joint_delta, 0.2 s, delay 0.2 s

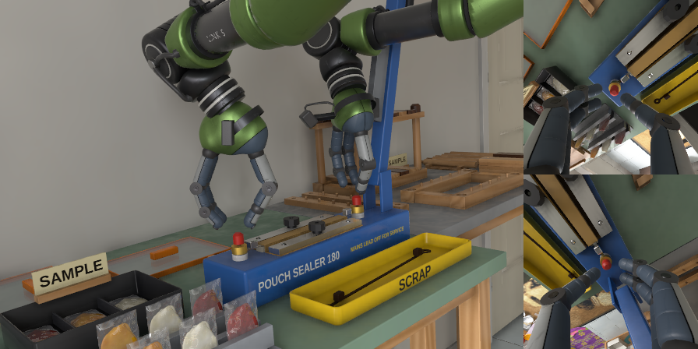R joints -12 9 77 19 -112 41, 466 -123 118, 10 -9 -99, 90 -42 13, 26, tips 0 -23 146, 12 20 147, -12 20 147. L joints -7 7 78 26 -109 51, 464 135 116, 7 6 -100, -76 -65 -9, 26, tips 0 23 146, 12 -20 147, -12 -20 147. Torso joints 830. Base. Camera -113 570 292, 75 -64 -17, -66 -75 -9

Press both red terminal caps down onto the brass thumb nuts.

R508513439525531506498t500502500i500500500m500501500 L495502458502533487499t500499500i500500500m500500500 B500500500
